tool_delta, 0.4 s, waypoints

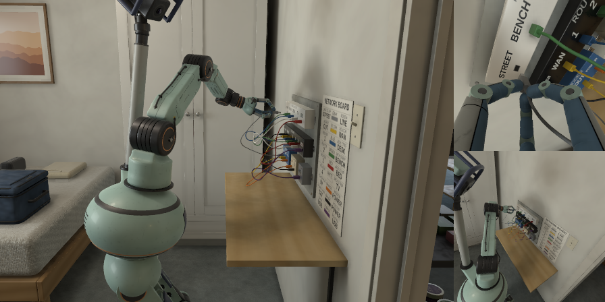R 225 201 1695, 95 32 1, -32 94 10, 6, tips 0 -19 145, 6 1 136, -7 -2 136. Base. Camera 1344, 0 23 97, 100 -1 0

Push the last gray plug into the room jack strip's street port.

R499498508501499500496t500506498i488496492m513498492 B500500500
